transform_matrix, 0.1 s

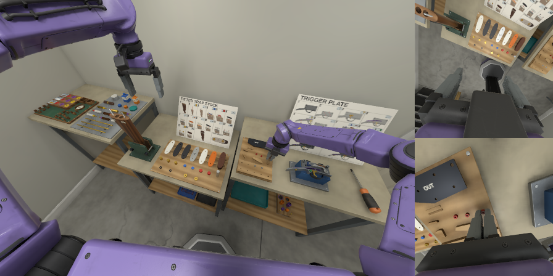R 555 -288 894, 0 0 -100, -38 -92 0, 8. L 545 263 1257, 0 0 -100, 0 -100 0, 94. Base. Camera 127 7 1529, 64 6 -77, 9 -100 0
right matrix: 0.923 -0.385 -0.002 0.555 -0.385 -0.923 -0.003 -0.288 -0.001 0.004 -1.000 0.894; gripper: 0.008
left matrix: 1.000 0.000 0.000 0.545 0.000 -1.000 0.000 0.263 0.000 0.000 -1.000 1.257; gripper: 0.094
base: 0.000 0.000 0.000

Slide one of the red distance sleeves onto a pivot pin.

right matrix: 0.903 -0.431 -0.002 0.549 -0.431 -0.903 -0.003 -0.309 0.000 0.003 -1.000 0.929; gripper: 0.000
left matrix: 1.000 0.000 0.001 0.545 0.000 -1.000 0.000 0.263 0.001 0.000 -1.000 1.257
